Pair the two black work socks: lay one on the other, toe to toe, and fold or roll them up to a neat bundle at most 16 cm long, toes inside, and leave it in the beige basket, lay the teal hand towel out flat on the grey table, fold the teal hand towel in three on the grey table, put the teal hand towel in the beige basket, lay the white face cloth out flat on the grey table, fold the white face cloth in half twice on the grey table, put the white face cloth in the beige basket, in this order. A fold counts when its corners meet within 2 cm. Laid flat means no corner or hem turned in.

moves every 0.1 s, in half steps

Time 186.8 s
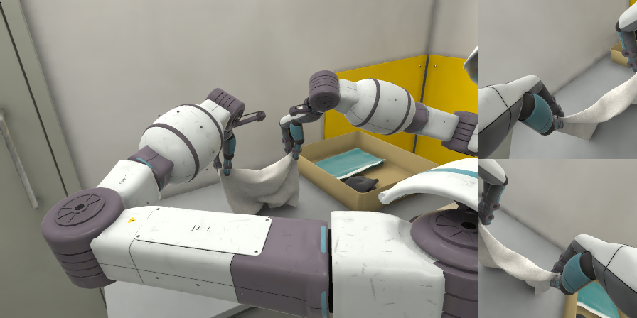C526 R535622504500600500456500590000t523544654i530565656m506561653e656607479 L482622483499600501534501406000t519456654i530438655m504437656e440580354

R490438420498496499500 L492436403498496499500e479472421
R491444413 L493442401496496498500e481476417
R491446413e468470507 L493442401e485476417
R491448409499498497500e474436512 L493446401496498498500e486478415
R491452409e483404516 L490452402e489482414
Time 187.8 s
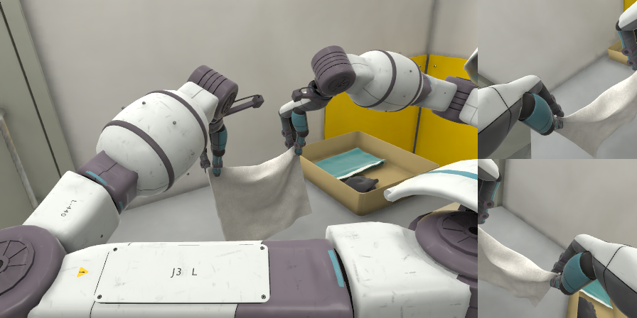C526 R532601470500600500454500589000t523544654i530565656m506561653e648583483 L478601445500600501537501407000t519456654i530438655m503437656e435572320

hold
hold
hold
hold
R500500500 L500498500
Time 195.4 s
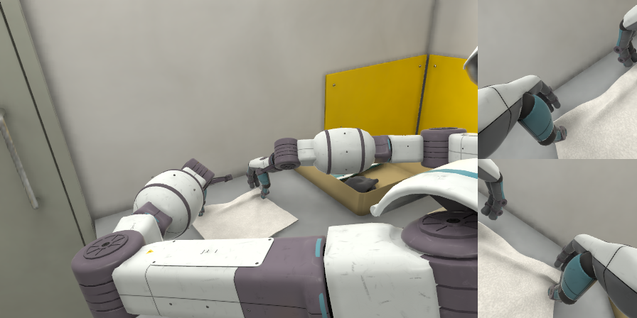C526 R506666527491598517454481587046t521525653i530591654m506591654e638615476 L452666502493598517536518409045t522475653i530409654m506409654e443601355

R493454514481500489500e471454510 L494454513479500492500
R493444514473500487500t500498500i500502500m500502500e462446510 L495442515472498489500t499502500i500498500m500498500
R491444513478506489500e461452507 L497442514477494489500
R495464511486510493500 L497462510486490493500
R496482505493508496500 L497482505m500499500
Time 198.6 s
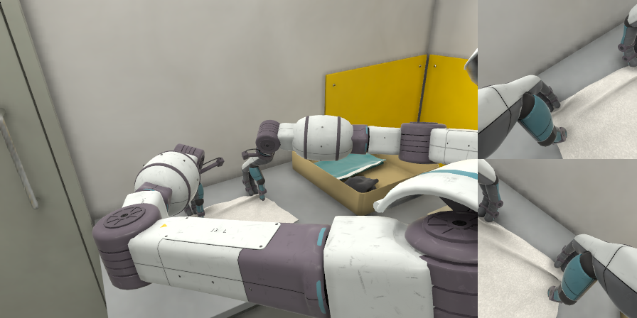C526 R504669524510598482453520586046t521523653i530589654m506591654e622609475 L451671496510598482547479414049t521477653i530408654m506407654e448597369

R484508532i501506501m499504501 L488502514i500498501
R485510531i500507501m500504501 L490502515m500499500
R485510531i500507501m500504501 L488504514
R485510531i500507501m500504501 L488504514e505494512
R485508531500500500500i500508501 L489500513502500501500
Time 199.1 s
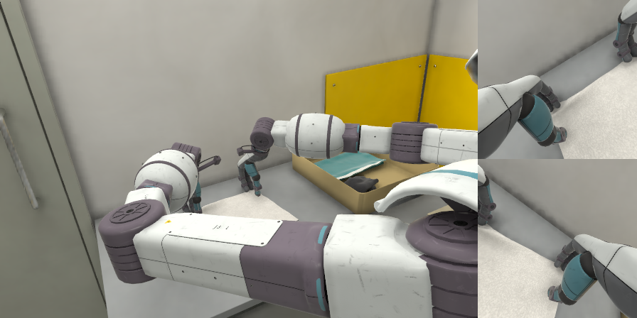C526 R500669530510598482453520586048t521523653i530591654m505592654e614608474 L449671499510598482547479414049t521477653i530408655m506407654e449597372

R489492522505500503500m500504501 L492482512507500504500i500498500
R496474513513500506500i500507501e517486511 L496464509513500506500
R500454509518500509500m500503501e534482517 L496444507517500511500
R499440506519500511500i500497500m500499500e534480517 L497436505519500511500i500501499
R497444505517500511500i500495499m500497499 L500438504517500511500
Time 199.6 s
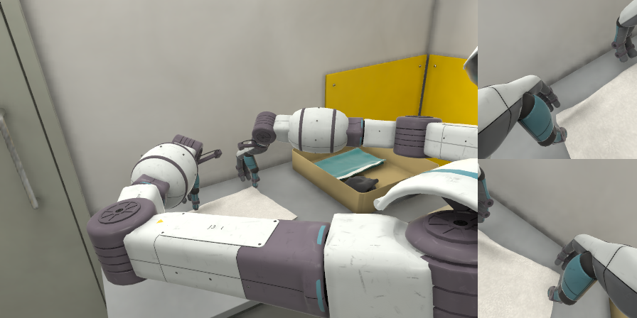C526 R498659535503600494452507587053t521523653i530597655m505596655e618604476 L448660502503600494548494412050t521477653i530407654m506406654e446593368

R497454505515500510500 L497448505516500508500i500501500
R497476505 L498472504
R498492504504500502500i500499500 L498492504504500502500
L499500502
hold
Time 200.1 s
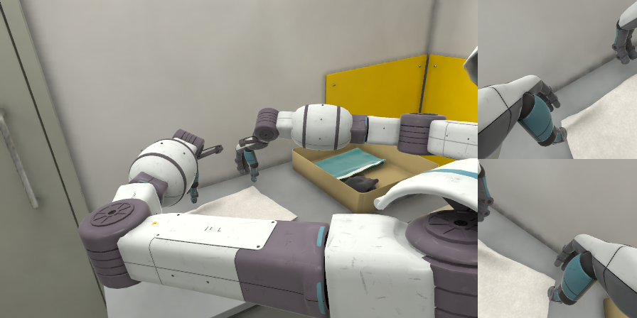C526 R498655536500600500452500588050t521523653i530593655m505593654e621603477 L447655503500600500548500412050t521477653i530407655m506406654e445592365

hold
hold
R511502481 L513504482
R526506461 L526506461500498500500e487498467
R541510440 L542510438e481498448
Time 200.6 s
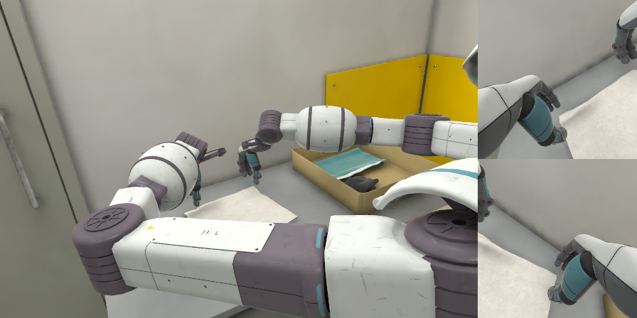C526 R501656531500600500452500588050t521523653i530593655m505593654e625604477 L450656498500600500549500413050t521477653i530407655m506406654e444592361

R549508424500498500500 L552508425500498500500e480498441
R555512415 L559514415e480502437
R553512415498498499500e568514507 L557512415498498499500e484502437
R553516415496498498500e564514502 L557514415498498499500e485502439
R553512415e560512500 L557514416e488502443
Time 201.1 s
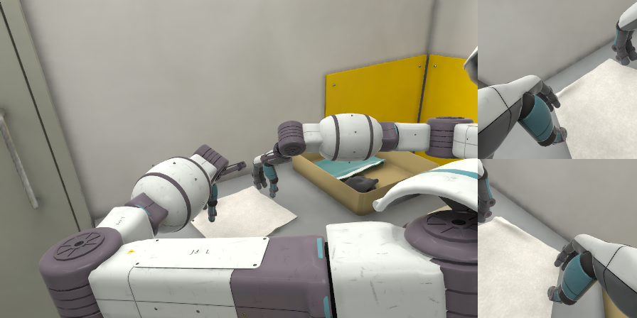C526 R512658512499600501451499587050t521523653i530593655m505593654e642608479 L463658479499600501550501413050t521477653i530407655m506406654e439592346

R556512414498498499500e556514499 L557516415498498499500e489502446
R552512416498496499500e553514497 L556514418e491502451
R545512431e544510497 L549510433498498499500
R534508450 L536510449
R518506473 L519506474
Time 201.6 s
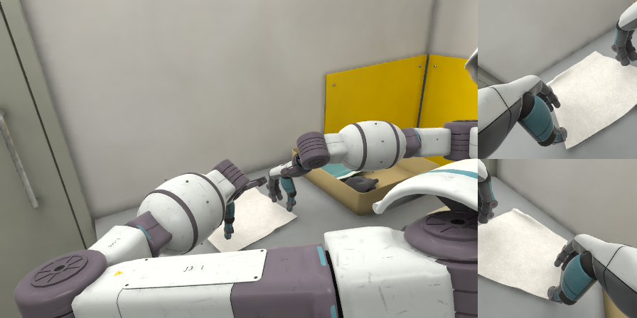C526 R525661493499600501449499586050t521523653i530593655m505593654e654611478 L476661459499600501551501414050t521477653i530407655m506406654e437593334

L506504492
R498502499
hold
hold
hold
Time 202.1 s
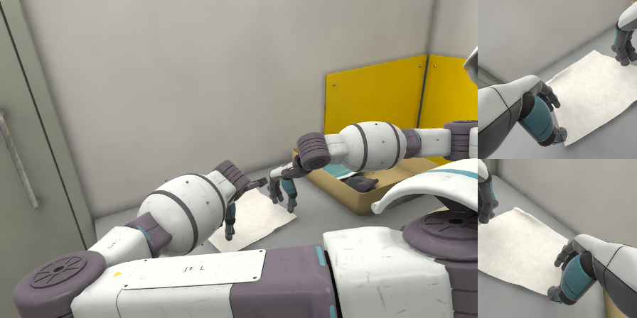C526 R525661492500600500449500586050t521523653i530593655m505593654e655612478 L477661459500600500551500414050t521477653i530407655m506406654e437593333

hold
L500498500
hold
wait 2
R492512512 L500520500
R488526521 L499540502
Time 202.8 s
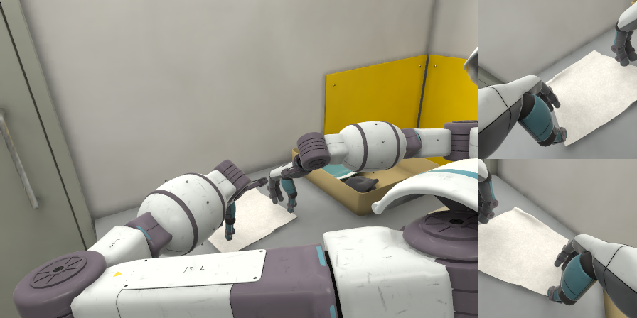C526 R524661493500600500449500586050t521523653i530593655m505593654e654612478 L477662459500600500551500414050t521477653i530407655m506406654e437593333

R488542521 L498554504
R492546512 L498552504
R498540504 L499542502
R501528498e502510496 L501530498
R501514498 L501514498
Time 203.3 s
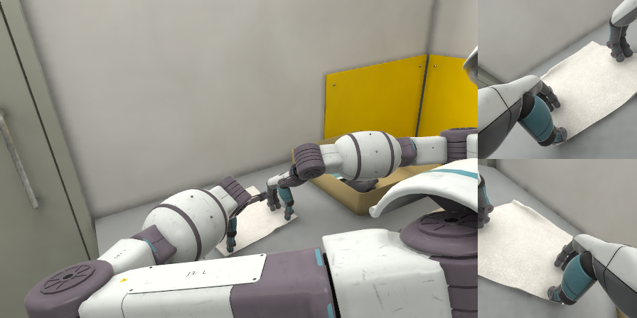C526 R523671496500600500449500586050t521523653i530593655m505593654e653616477 L476673460500600500551500414050t521477653i530407655m506406654e438598334

hold
hold
Rm501500501
Lm500501501
R503506495498502499500 L499506497498502499500t501501501
R508506484498504499500t500499501 L501506494498504499500
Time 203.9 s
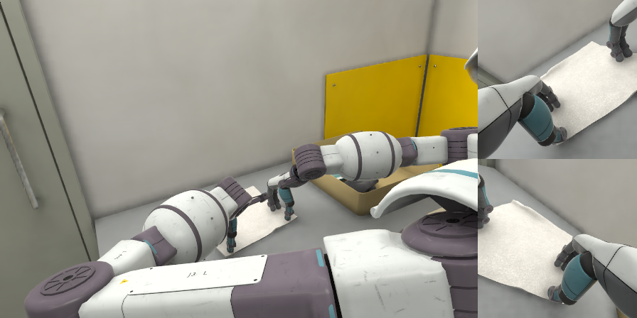C526 R523671495500600500450499586049t521523653i530593655m506593655e653616477 L477673459500600500550500414050t521477653i530407655m506407655e438598334

R515508474498506499500 L503506490500506500500e498494490
R518508469498506499500 L504508487500508500500e497492488
R518508469498508499500t500499500i499500500m499500500 L505508485498508499500
R518508469499508497500 L504508487498508499500
R517508470499508497500 L503508488498508499500t499502500
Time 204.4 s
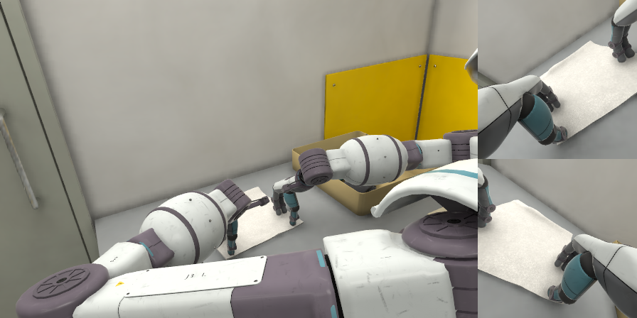C526 R527671488500600500455499589050t521523654i529593655m506594654e655618476 L478673456500600500545501411049t522476654i530407655m506407655e437596331

R515508469498508499500t500498500e505504498 L504508487500508500500m500500499
R517506470498508499500 L504508487500508500500t499503500
R518506469498508499500i501499500m500499501 L504508487498506499500
R518508469499508497500 L504508487498506499500
R515506469499508497500 L504508487498508499500
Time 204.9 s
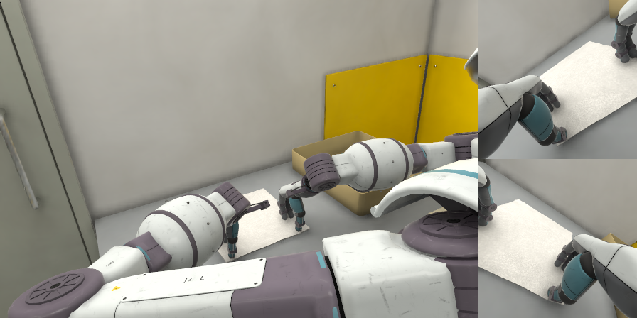C526 R531671480500600501461499592050t521523653i530593655m505593655e656620475 L479673454499600500539500408050t521477653i530407655m506407654e437596328

R512496475 L503494488
R507478486498502499500 L501474494500504500500i501500500
R500456504e497474510 L497448505m500500501
R493436523t500500499e493460514 L493428523501498498500t500499500
R484436546500496500500t500501500m500500499e490458515 L484428546500496500500i499500500
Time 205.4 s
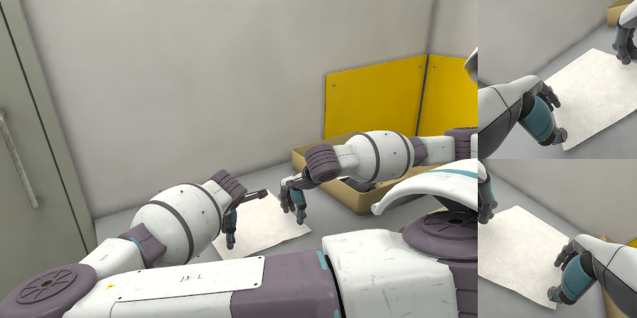C526 R531661481500600500463500593050t521522653i530593655m505593655e656616476 L478662455500600501538501408051t521479653i531407655m506407655e436592327

R473450569500494500500e487464514 L474444572498494499500i499500500e502482559
R470464579500494500500e486470511 L469462581498494499500e505488567
R473472569500494500500m500501500e488476507 L473472574500494500500e508492557
R484482546e494486504 L482482547
L493488519
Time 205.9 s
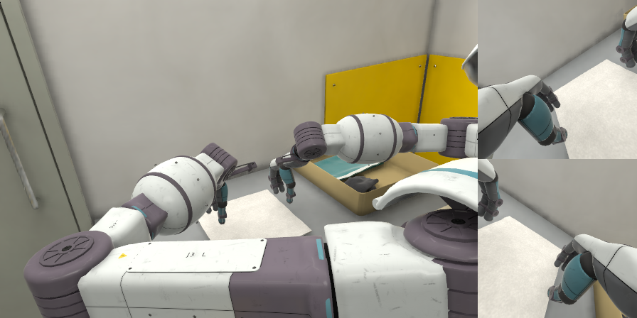C526 R525654496500600500458500591050t521523653i530593655m505593654e652609479 L472654471500600499542499409051t521478654i530407655m506407655e437590340

R499498502
hold
hold
hold
hold
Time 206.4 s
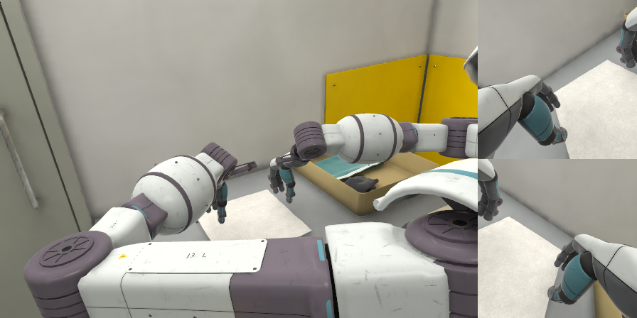C526 R525654496500600500458500591050t521523653i530593655m505593654e652609479 L472654471500600500542500409051t521478654i530407655m506407655e437590340

L500500500
L500502500
hold
hold
hold
R490504524 L489502523
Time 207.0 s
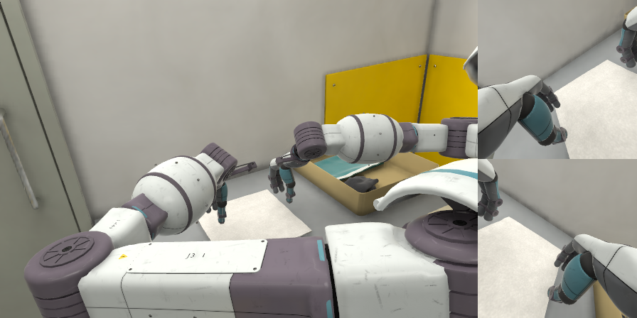C526 R525654496500600500458500591050t521523653i530593655m505593654e652609479 L472654471500600500542500409051t521478654i530407655m506407655e437590340

R477508551500498500500 L476506549500498500500
R465512581e470494501 L463512575
R459516598e462490501 L455518592500498500500
R454516607500498500500e453492499 L451516601500498500500
R453516604e450494498 L453516597
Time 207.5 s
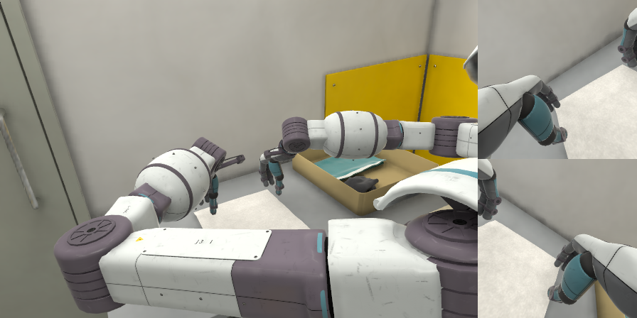C526 R517656515501600499457501590050t521523653i530593655m505593654e644608479 L463657490501600499543499410051t521478654i530407655m506407655e441592355

R462514591501498503500e454496498 L460512583502498501500
R472508571e463496498 L469510563
R484504537 L482504536
R494500513504500502500
R500500500
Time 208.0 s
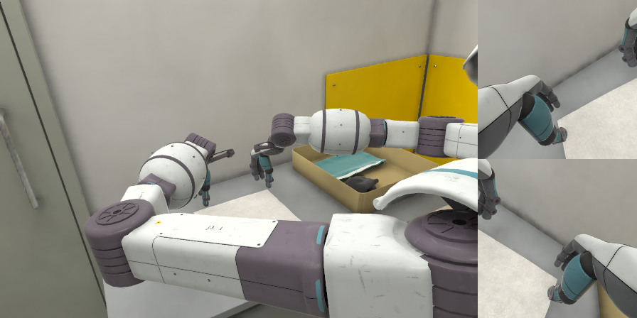C526 R511659530500600499456501590050t521523653i530593655m505593654e635607479 L457659504501600499544499410051t521478654i530407655m506407655e446593366

hold
hold
R500520500 L499524502
R500540500 L499546502e505514504
R500556500 L499564502e506522505
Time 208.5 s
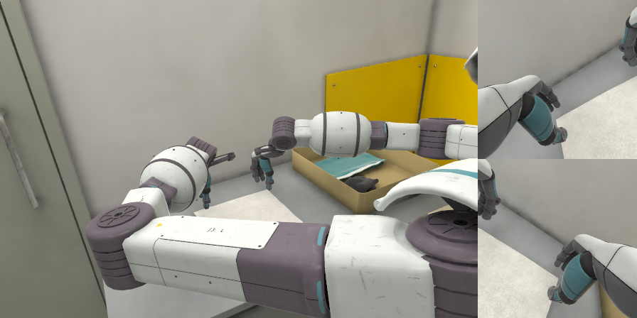C526 R511662530500600500456500590050t521523653i530593655m505593654e636609478 L457663503500600500544500410051t521478654i530407655m506407655e446595366

R499554502 L499560502e506522505
R500548500 L500550500
R500534500 L500532500
R500514500 L500516500
hold
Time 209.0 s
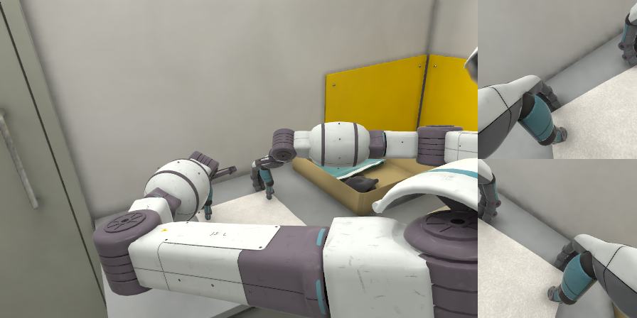C526 R511671530500600500456500590050t521523653i530593655m505593654e635613477 L457673504500600500544500410050t521477653i530407655m506407655e448599367

Rt501500500
hold
L500506500
Rt501504500i500497500m500497500 L501506498t500496500i500504500m500504500
R501506498t501505500i500495500m500495500 L502506496t500495500i500505500m500506500
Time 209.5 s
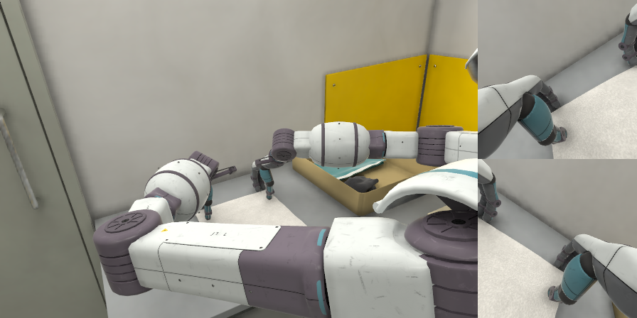C526 R511671530500600499456501590049t521523653i530592655m505593654e635613477 L457673503500600500544500410049t521477653i530407655m506407655e448599367

R502506496 L502506496i500505500
R503506495t501504500i500495500m500495500 L500506496t501495500i500505500m500506500
R504506495t501504500i500495500m500495500 L500506496i500505500m500506500
R504506497t501504500i500495500m500495500 L501506494t501495500i500505500m500506500
R502506496t500503500i500495500m500495500 L503506495t500495500i500505500m500506500
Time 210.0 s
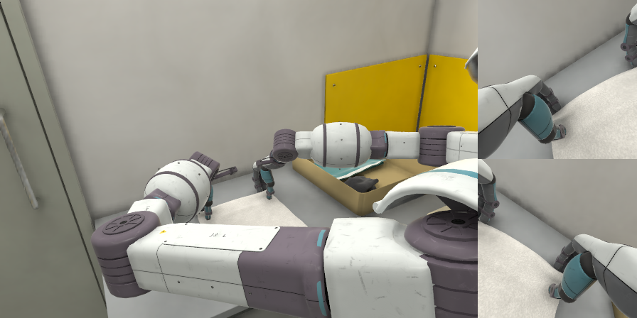C526 R512671528500600500456500590035t521529653i530584655m506585654e636613477 L458673502500600500544500410034t521471653i530416655m506417655e447599366

R503506495t500504500i500495500m500495500 L503506495t500495500i500505500m500506500
R503506495t500504500i500495500m500495500 L502506496t500495500i500505500m500506500
R503506495t500504500i500495500m500495500 L500506496t501495500i500506500m500506500
R503506495t500504500i500495500m500495500 L501506494t500495500i500506500m500506500
R503506495i500495500m500495500 L503506495t500495500i500506500m500506500
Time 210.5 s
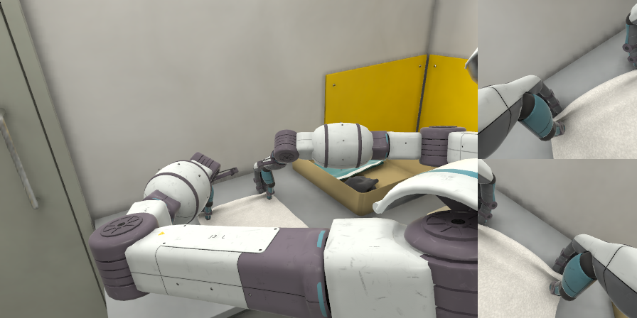C526 R512671527500600500456500590022t521535653i530577655m506577655e637614477 L458673501500600500544500410019t521465653i530424655m506426655e446599365

R503506495t500503500i500495500m500495500 L502506496t500495500i500506500m500506500
R503506495t500503500i500494500m500495500 L502506496t500495500i500506500m500506500
R503506495t500503501i500494500m500495500 L502506496t500494500i500506500m500506500
R503506495t500503501i500494500m500495500 L503506495t500494500i500506500m500506500
R503506495t500503501i500494500m500494500 L503506495t500494500i500507500m500507499
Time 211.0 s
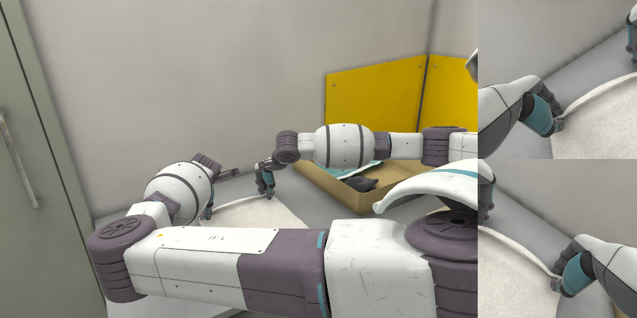C526 R513671526500600500456500590008t521541653i530569655m506570655e638614477 L459673499500600500544500410005t521458654i530431655m506434656e446599364

R503506495t500504500i500493499m500494499 L501506494t500493500i500508499
R503506495t500505500i500492499m500493499 L501506494t501496499i500505498m500503498
R503508495t500501500i500494499m500493499 L501508494t502482494i500513495m501508496
Rt500502500i499496499m501495499 Lt503469489i499521492m501512494
R504508497t501516495i499487495m501493496 L501508498t505460483i498525488m501514492
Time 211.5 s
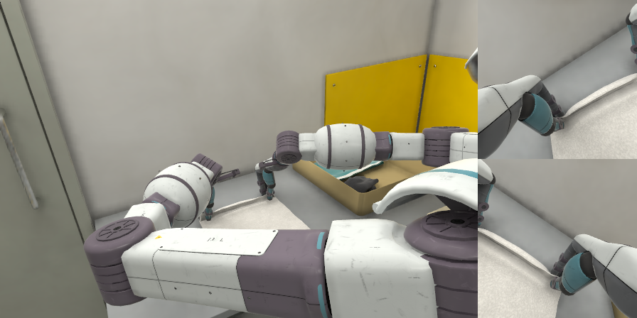C526 R513671524500600500456500590004t522541654i530566656m505566656e639614477 L459673498500600500544500410000t522458654i531438655m506438655e446599363

R503502499t503529490i498479492m501489494e505492504 L501500498m501513493
R502490496t504539484i498475488m501486492 L502490496i495522489
R502478496 L500478496i496524489e495486493
R502470496 L501468494t505463484e494480495
R502472496i498473488 L502472496i498525488e495482496
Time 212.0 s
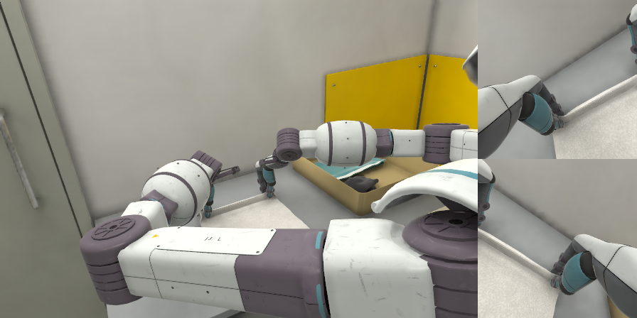C526 R514667524500600500456500590001t522544654i531565656m505565655e640612478 L460669497500600500544500410000t521456654i531436655m504439654e445597361

L502488496
R500496500
Rm502487493
hold
hold
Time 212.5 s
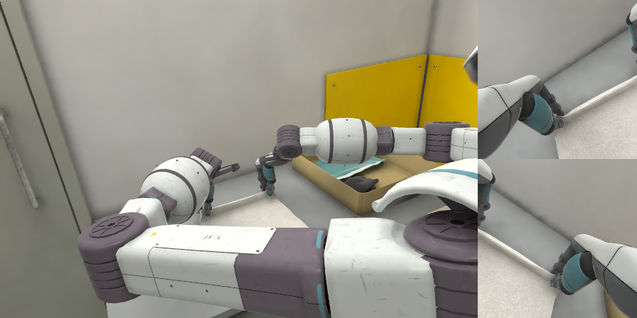C526 R514666523500600500456500590001t522544654i531565656m505564655e640611478 L460668497500600500544500410000t521455654i530436655m504439654e444596361

R506482487505500503500 L506482487505500503500
R513464473511500505500 L513464473511500505500
R522444455516500508500 L520444454518500509500
R527436440520500510500 L528436443520500510500
R531440428522500511500e552492503 L532440429522500511500
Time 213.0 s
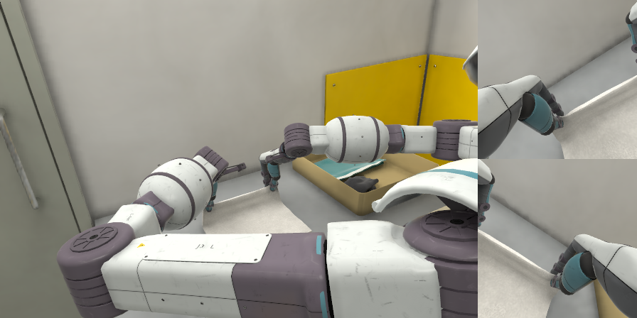C526 R517656516494599511457488589001t522544654i531565656m505564655e648610479 L463658490495599511543512411000t521455654i530436655m504439655e440594350

R536454422520500510500e550494502 L536454422522500511500
R539472416520500510500e548506497 L539474416522500511500i498526488e484498414
R541490411520500510500e542520492 L540492415520500510500e489504417
R539512412521500508500e535528488 L539514416520500510500e494512421
R537530420519500507500e529536485 L534532421518498509500e499520430
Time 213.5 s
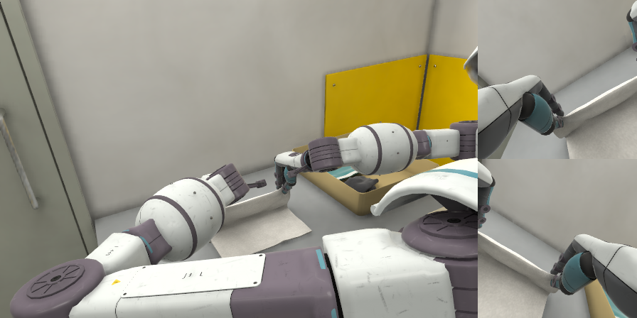C526 R525648498486595527459469586000t522544654i531565656m505564655e660613477 L472651472487595528541531414000t521455654i530435656m504439655e437595329

R528542434513500504500e520538486 L529544436513500506500
R522550451509500504500e516536486 L522550451509500504500
R516552463505500503500 L518552464
R514550471 L512548470503500504500
R512542475503500499500 L511544477
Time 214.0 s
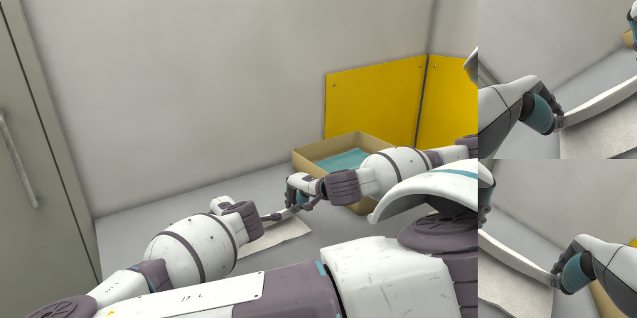C526 R531659484481591537460459582000t522544654i531565656m505564655e664622474 L478661458482591537540541418000t521455654i530435656m504439655e437600319

R511538478 L511540478502500501500
R505524485502500501500e503512495 L506524487
R503512495e501502498 L503510495
R500500500 L500502500
hold
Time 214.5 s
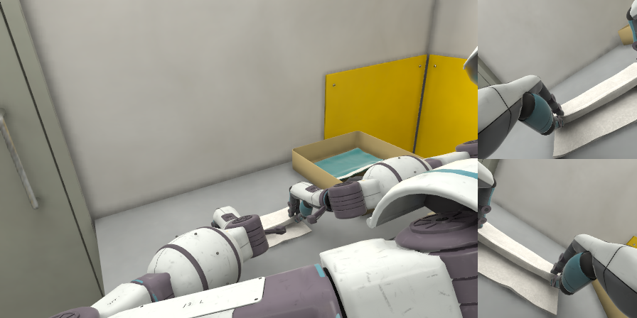C526 R533665480481591538460458581000t522544653i531565656m505564655e665625472 L479667455482591538540542418000t521455654i530435656m504439655e438602317

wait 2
Rt503532487i497477490m502490494 Lt504469487i498522490m502509494
Rt501512495i499498498m501505498 Lt502488495i499503498m501493499
Rt499489499i498516500m501522501 Lt501512500i499482500m500480500
Rt499480500i498519499m500527501 Lt500522500i499475499m501478500
Rt499476501i498524498m501522499 Lt501525500i499475498m502481499
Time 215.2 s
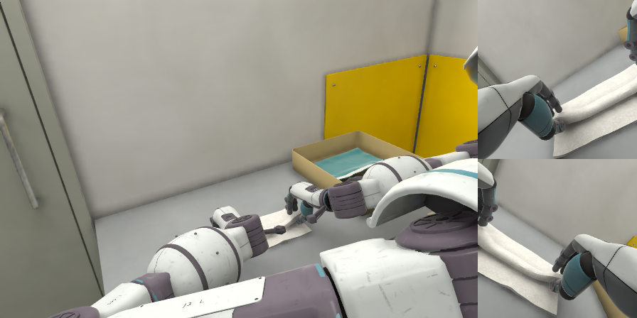C526 R533665480481591538460458581030t522533653i530580655m506587656e665625472 L479667455482591538540542418029t521467653i530417655m505419655e438602318

Rt499485501i499516499m500509499 Lt500514500i500485499m502486500
Rt500496500i500507500m500501499 Lt500504500i500496500m501493500
Lt500499500
Li500502500
Lt500499500
R500502500496500498500 L500500500496500498500
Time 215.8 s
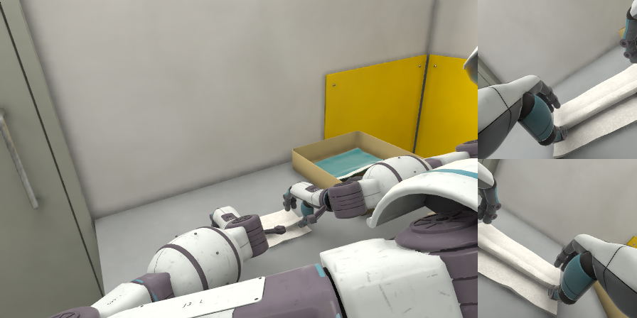C526 R533665480481591538460458581046t522525653i530591655m506591655e665625472 L479667455482591538540542418045t522475653i530409654m506410654e438602318

R500502500487500494500 L500502500489500495500
R499502502478500489500 L499502502478500489500
R499504502469500485500 L499504502469500485500e494474526
R499506502466500483500 L499504502466500483500
R499506502464500482500e483476512 L499506502464500482500
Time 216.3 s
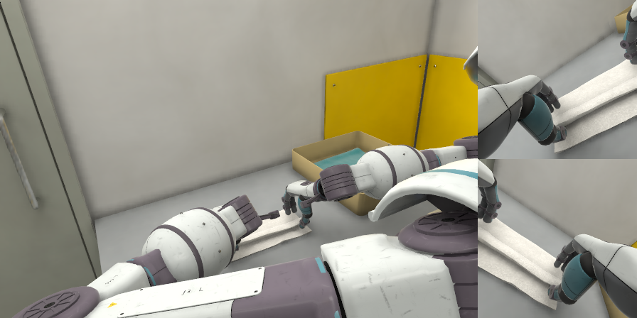C526 R533667480492598516457482588046t522525653i530591655m506591655e663622474 L480669454492598517543519412045t522475653i530409654m506409654e437598322

R503504495468500484500 L503504495466500483500
R508502484473500487500 L508500484473500487500
R515502465482500491500 L516500468482500491500
R523498449 L525498450
R526484442e509498500 L527484440e497484461
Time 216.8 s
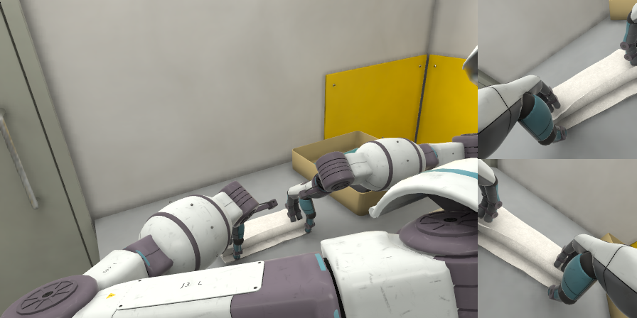C526 R537667471499600500456500590045t522525653i530591655m506591655e662620474 L483669446500600500544500410045t522475653i530409654m506409654e436595324

R526464446 L525458443e495474460
R524440469501496498500 L520436468500506500500
R525432499499488497500 L518432495500518500500
R530430526500478500500 L516444517498528499500
R536444535500472500500e569450505 L517466528498536499500
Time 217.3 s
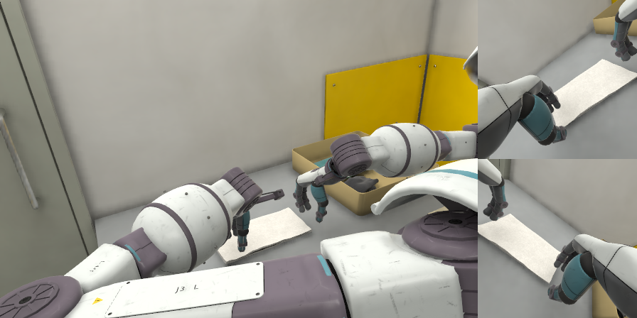C526 R543654467500600500449500586045t522525653i530591655m506591655e668614476 L488656441500600500534500406045t522475653i530409654m506409654e436589318

R541456540500472500500e575450501 L520484532500538500500
R541460540498472499500 L521490530500540500500
R541460538497470501500 L520492528501540498500
R541458538499470502500 L517490528501540498500
R541462538499470502500 L519492529501540498500e501492525
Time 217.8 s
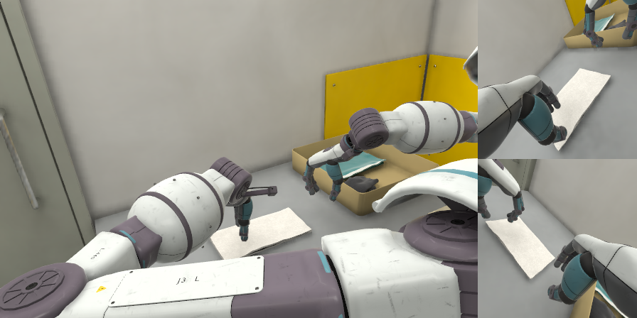C526 R554642477500600500427500569045t522525653i530591655m506591655e686603475 L493653449500600500496500400045t522475653i530409654m506409654e435588322

R539462539500472500500 L521490530500540500500e499488529
R537464538500472500500 L523492531500540500500t500504500i500496500m500496500
R536468535499470502500 L527496531498540499500t500505500i500494500m500494500
R532472531499470502500 L535496537498540499500t500505500
R529480527499470502500 L542500541498540499500
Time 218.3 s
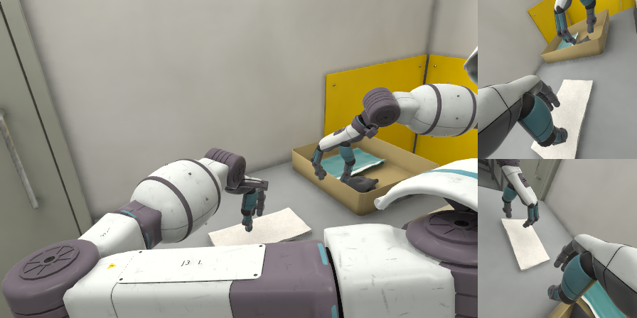C526 R563634486500600500412500547045t522525653i530591655m506591655e700596471 L501651458499600499462499408055t521479653i530404654m506404654e436587332

R523488522500470500500 L551502545497540501500
R520492523500470500500 L557506548495538502500e516502586
R517494520498470499500 L560506550495538502500e521504593
R517496520498470499500 L560506550496540503500e526506593
R516496517499470502500 L560506550496540503500e529510590
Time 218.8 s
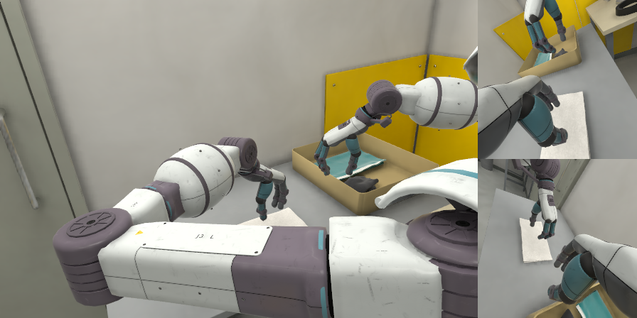C526 R568632490500600500403500525045t522525653i530591655m506591655e705594469 L514653468497600497435495424056t521480653i530404654m506404654e441589354

R516496517499470502500 L560506550496540503500e535510593
R516498517500470500500 L563506549496538503500e539512593
R515498519500470500500 L563508549498538504500e544512593
R514496518500472500500 L556506545498536504500e542506583
R511496514498478499500 L545504535498530504500
